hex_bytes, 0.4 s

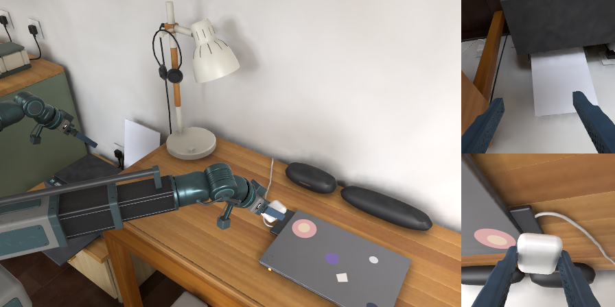R 106 712 724, 56 73 39, -57 0 82, 45. L -502 732 1089, 36 82 45, -78 0 63, 80. Camera 773, 0 59 81, 100 1 0

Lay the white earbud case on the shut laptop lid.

74336088C9117E89118F1800800800800800800000
